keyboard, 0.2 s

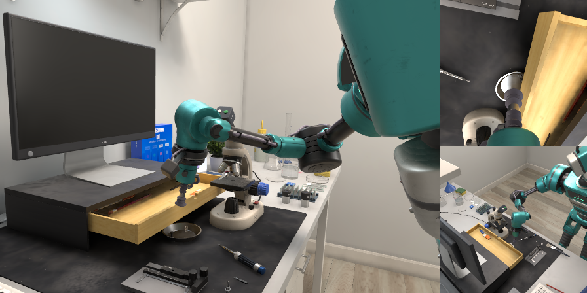R -75 228 659, -16 98 11, -98 -17 3, 40. Camera 1079, 1 16 99, 100 -3 0

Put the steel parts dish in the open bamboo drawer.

> d9 f19 w16 k4 e7 l4
